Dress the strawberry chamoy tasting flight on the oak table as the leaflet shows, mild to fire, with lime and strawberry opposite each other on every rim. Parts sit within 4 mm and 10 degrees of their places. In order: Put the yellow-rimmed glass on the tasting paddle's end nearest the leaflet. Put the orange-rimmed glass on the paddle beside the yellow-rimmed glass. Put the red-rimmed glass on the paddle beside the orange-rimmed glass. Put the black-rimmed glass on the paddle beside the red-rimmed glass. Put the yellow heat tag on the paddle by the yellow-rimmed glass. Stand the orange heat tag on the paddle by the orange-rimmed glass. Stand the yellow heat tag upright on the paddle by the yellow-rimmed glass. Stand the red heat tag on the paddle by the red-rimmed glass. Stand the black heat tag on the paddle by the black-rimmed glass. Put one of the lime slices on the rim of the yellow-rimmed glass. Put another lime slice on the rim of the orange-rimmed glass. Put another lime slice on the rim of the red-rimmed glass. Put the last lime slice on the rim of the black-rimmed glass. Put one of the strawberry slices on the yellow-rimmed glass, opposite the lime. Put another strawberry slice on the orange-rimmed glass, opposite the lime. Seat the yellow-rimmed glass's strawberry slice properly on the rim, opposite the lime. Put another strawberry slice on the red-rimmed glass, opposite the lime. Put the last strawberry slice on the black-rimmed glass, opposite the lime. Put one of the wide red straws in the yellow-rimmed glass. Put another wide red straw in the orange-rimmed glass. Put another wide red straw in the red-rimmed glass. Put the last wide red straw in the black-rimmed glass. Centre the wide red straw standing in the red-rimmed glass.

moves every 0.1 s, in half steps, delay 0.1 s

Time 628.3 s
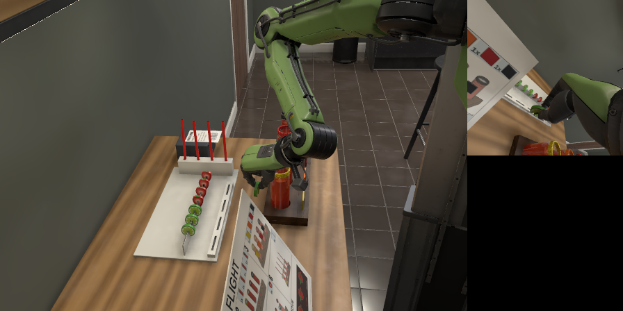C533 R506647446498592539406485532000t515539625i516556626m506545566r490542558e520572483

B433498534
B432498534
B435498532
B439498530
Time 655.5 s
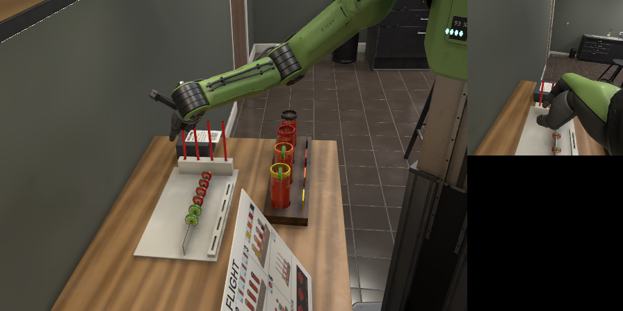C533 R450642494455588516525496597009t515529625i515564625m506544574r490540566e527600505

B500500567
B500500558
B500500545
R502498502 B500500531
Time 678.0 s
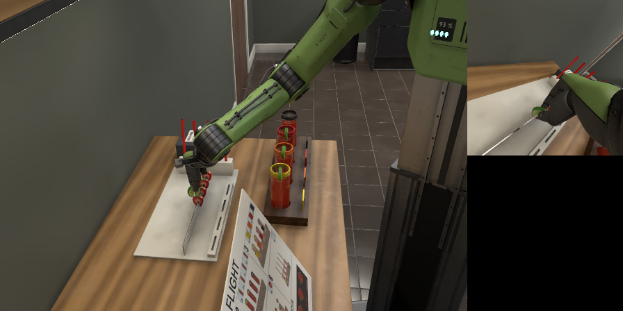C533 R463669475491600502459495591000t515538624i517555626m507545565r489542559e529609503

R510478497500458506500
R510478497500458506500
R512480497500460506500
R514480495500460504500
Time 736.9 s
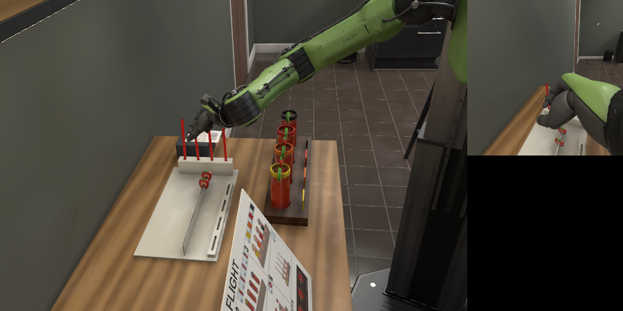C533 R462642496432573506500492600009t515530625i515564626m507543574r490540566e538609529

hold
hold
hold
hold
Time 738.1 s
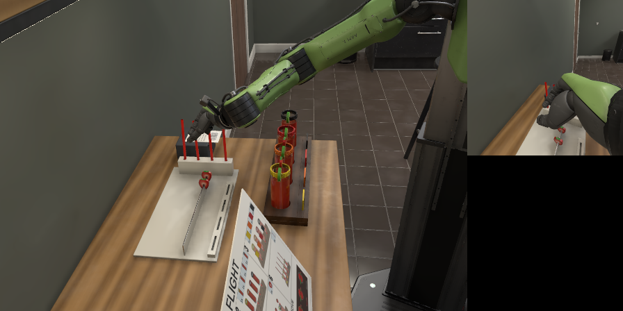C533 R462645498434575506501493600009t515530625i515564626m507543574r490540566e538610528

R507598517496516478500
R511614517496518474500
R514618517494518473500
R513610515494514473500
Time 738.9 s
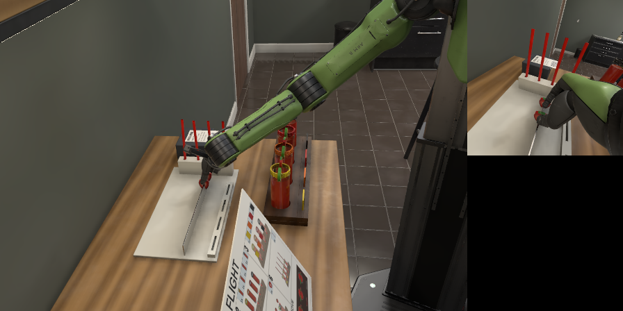C533 R467685504466593511518495598009t515530625i515564626m507543574r490540566e541621507

hold
R502500500500500500500
Rt500500499
Rt500506500i501494500
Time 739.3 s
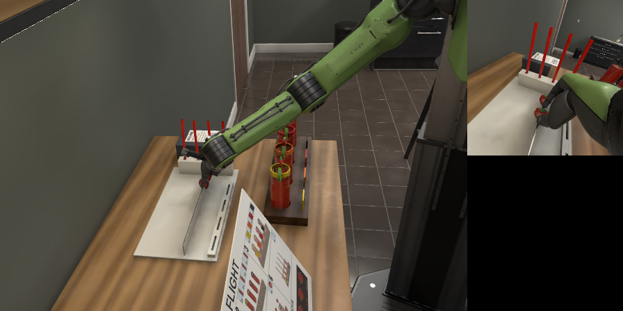C533 R467685504468594511518495598009t515530625i515564626m507543574r490540566e540621506

Ri501493500
R500500500t500505500i501493500
Rt500506500i501493500
Rt500506500i501493500
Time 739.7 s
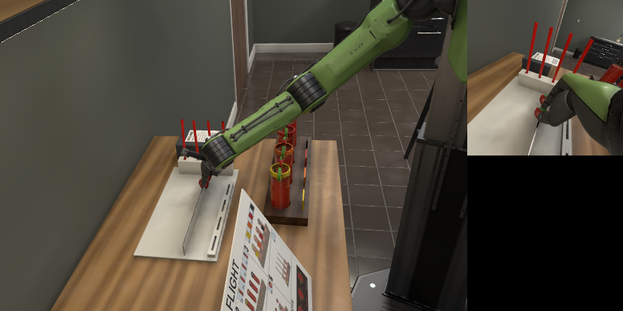C533 R467686504468594511518495598000t515535625i516557626m507543574r490540566e541621506

hold
Rt500504498i500494498
Rt501507497i501492497m500500497r500500497
R500498500t501508496
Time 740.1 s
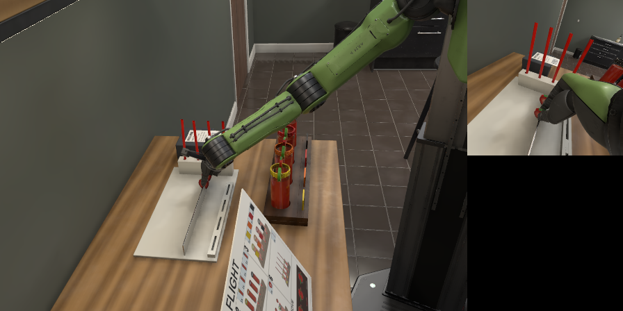C533 R467685504468594511518495598000t515536625i516553626m507543574r490540566e540621506

R500478498504500500500t501508497i501496498m500500497r500500497
R498456496506498501500m500500497r500500497
R494450481504490498500
R489456465500478496500m500500497r500500497
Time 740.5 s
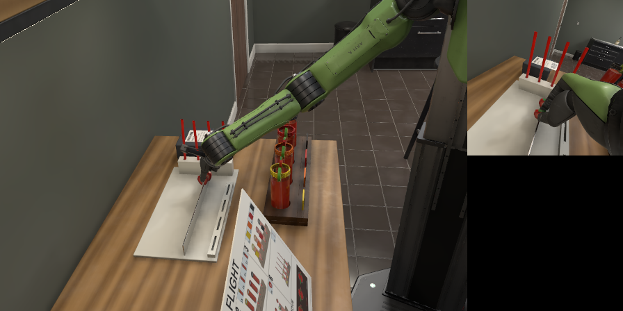C533 R466680503467594512516493598000t515535625i517551625m507543570r490540562e540620507

R485462448496468496500
R481466440494464495500m500500497r500501498
R482466436494460495500
R482466434494460497500
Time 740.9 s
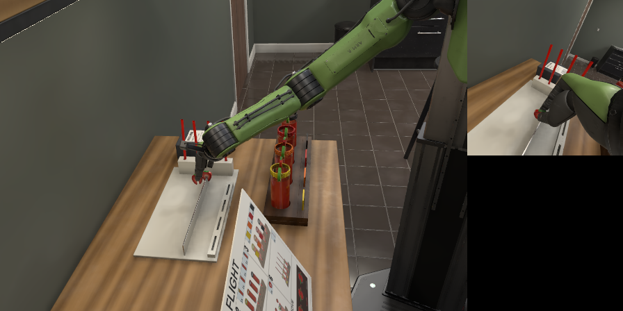C533 R463671490469595501490495599000t515535625i517551625m507543566r490541559e539619508

R484466434496460498500
R486466434496460498500
R488466433496458498500
R488466433498458500500
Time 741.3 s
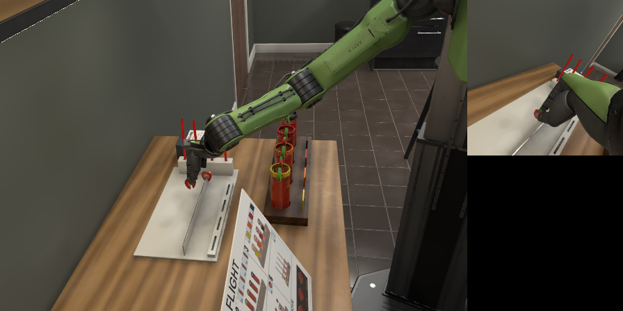C533 R460665478472596491465498594000t515535625i517551625m507543566r490541559e539619508

R488464431498460502500
R490462431498460502500t502510498i500498499m500501500r500501499
R492462429500460502500
R494464429500460502500
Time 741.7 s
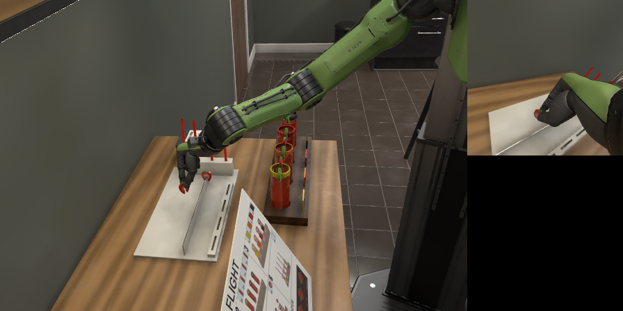C533 R458657464475595483440499580000t515535625i517551625m507544566r490542558e538618505

R497464427500460504500
R497464427501460506500
R498464430501460506500
R500466434501464506500
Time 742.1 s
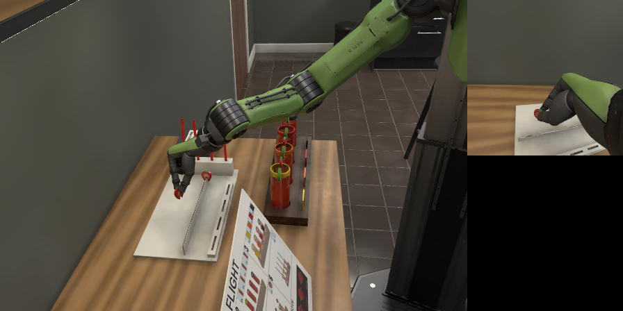C533 R457649448479595476418495556000t515535625i517551625m507544566r490542558e538618500

R499470444501470506500
R500478458502478504500
R500488476500488502500
R501496490500496502500
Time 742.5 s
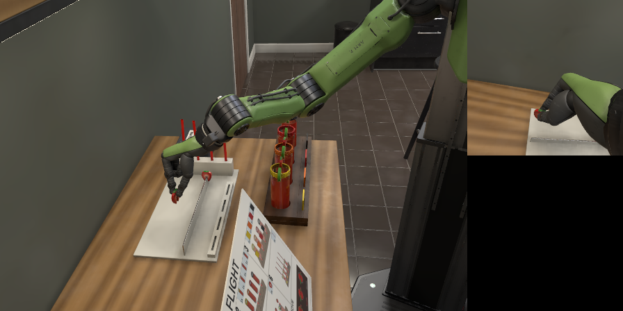C533 R457644439480594474410492542000t515535625i517551625m507544566r490542558e538618496

hold
hold
hold
B496500501
B489500501
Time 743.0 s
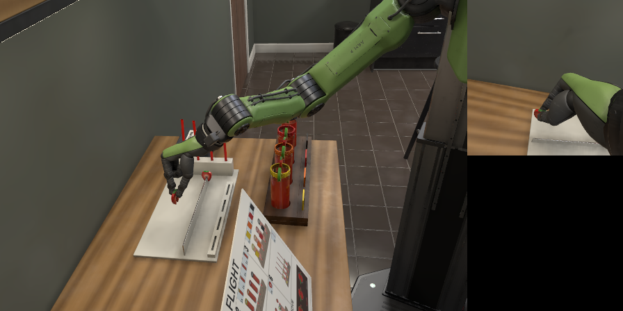C533 R457644438480594474409492542000t515535625i517551625m507544566r490542558e538618496

B481500503
R503496506 B474500504
B466500506
B458500506
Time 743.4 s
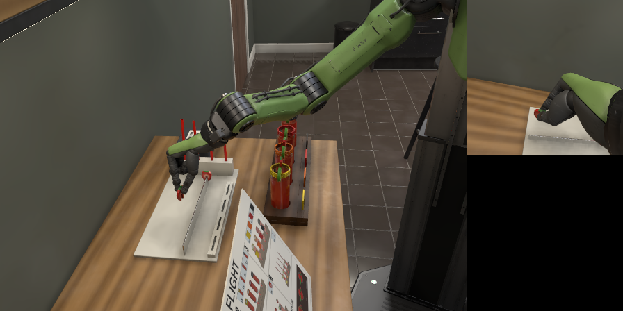C533 R461644443480594474409492541000t515535625i517551625m507544566r490542558e541618501

B452500507
B446499508
B441499509
B435499508
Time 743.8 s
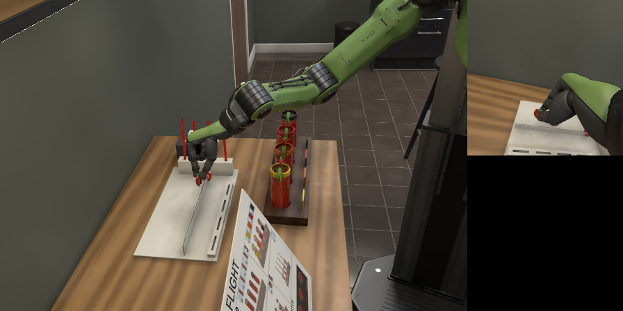C533 R471644456480594473409492540000t515535625i517551625m507544566r490542558e551618516

B432500507
B429499509
B426499510
B424499510
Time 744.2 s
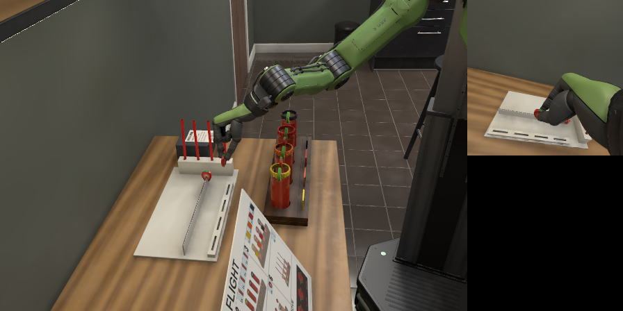C533 R486644476481594473408492538000t515535625i517551625m507544566r490542558e564618537

B424499508
B425499509
B426499509
B427500508
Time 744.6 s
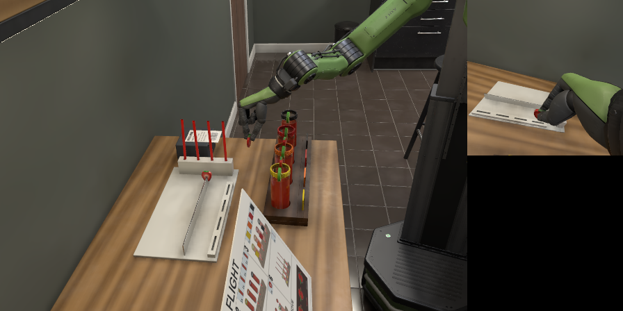C533 R503644498481594472407492535000t515535625i517551625m507544566r490542558e578618562

B430500508
B434500509
B439499510
B443499508
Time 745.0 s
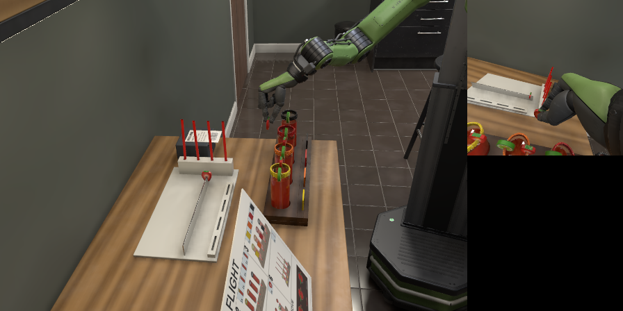C533 R517644520482594472406492533000t515535625i517551625m507544566r490542558e591618585

B449500506
B456500504
B463500505
B470500505
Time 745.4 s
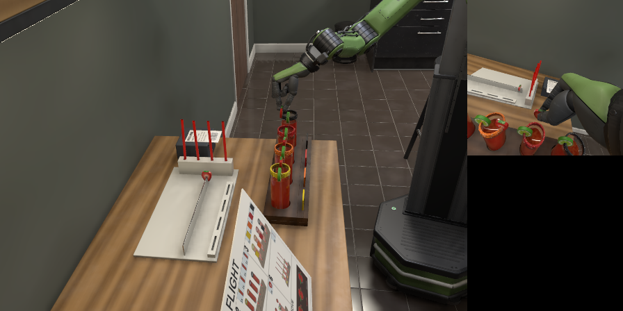C533 R527644536483594471405492531000t515535625i517551625m507544566r490542558e600618603

B477500503
B486500502
hold
hold
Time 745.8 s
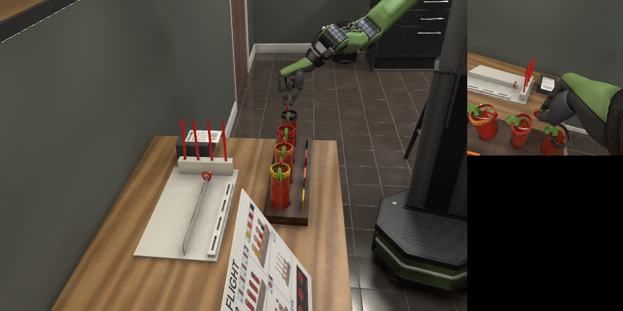C533 R532644544483594471405492530000t515535625i517551625m507544566r490542558e604618611

hold
R496514491500498498500 B500500500
R494526488498498498500
R495536485497496495500
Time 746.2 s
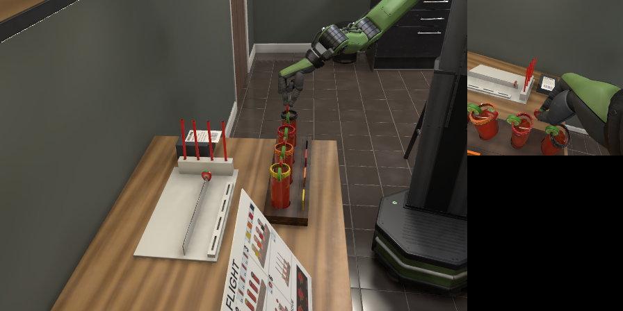C533 R532645543484594471405492529000t515535625i517552626m507544566r490542558e605618610

R496538483497496495500
R497536485
R497528493498498500500
R500514500
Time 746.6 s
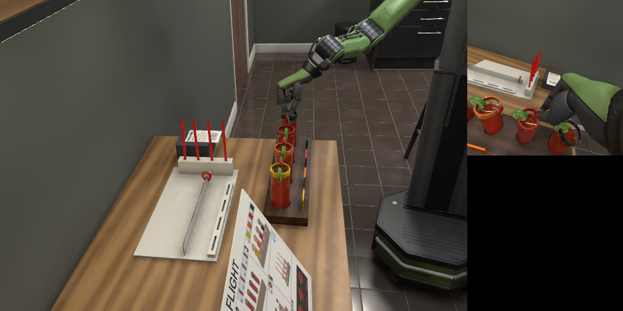C533 R531654539487594469404496527000t515535625i517552626m507544566r490542558e606619607

hold
hold
hold
R500502502
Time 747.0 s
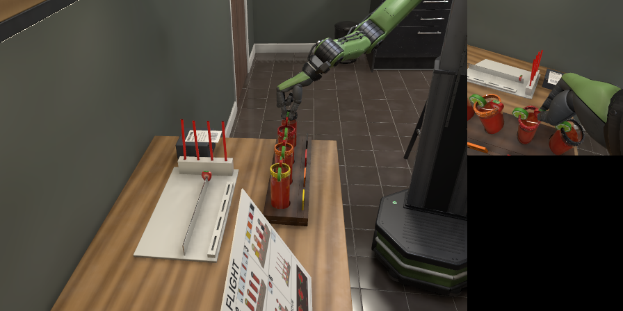C533 R531654539487594469404496526000t516536625i517552626m507544566r490542558e606619607

R501502504
hold
hold
R500502502
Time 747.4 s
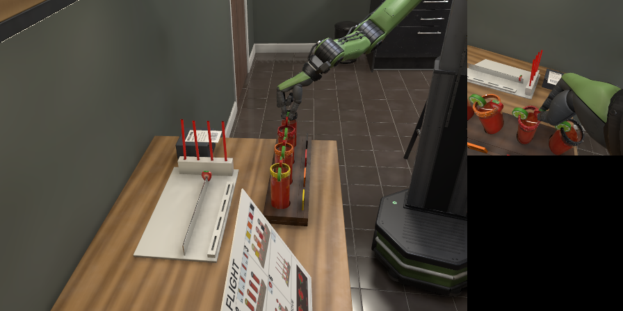C533 R531654540487594469404495527000t516536625i517552626m507544566r490542558e606620607

hold
hold
R500502502
hold
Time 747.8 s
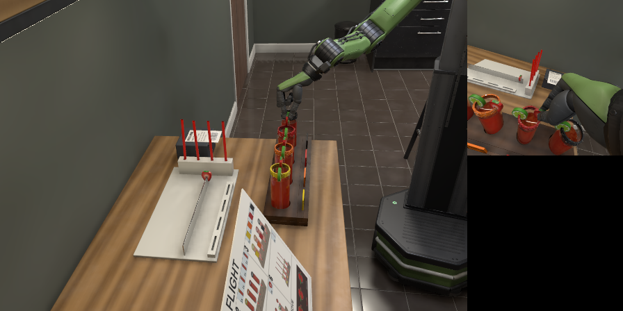C533 R531654540487594469404495527000t516536625i517552626m507544566r490542558e606620608

R500502502
hold
hold
R500508502t500509497
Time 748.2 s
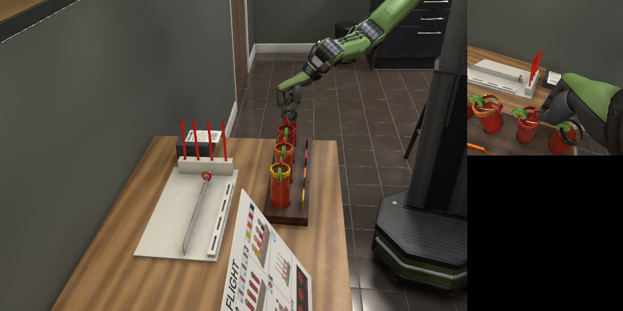C533 R531654540487594469404495527000t516536625i517552626m507544566r490542558e606620608

R500514502
R500520502
R500522502
R498514500500498500500
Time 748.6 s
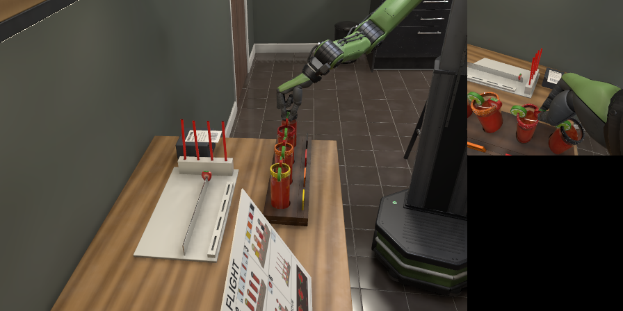C533 R531657540487594469404496527000t515536625i517552626m507544566r490542558e607620608

R500512500
R502508500
hold
hold
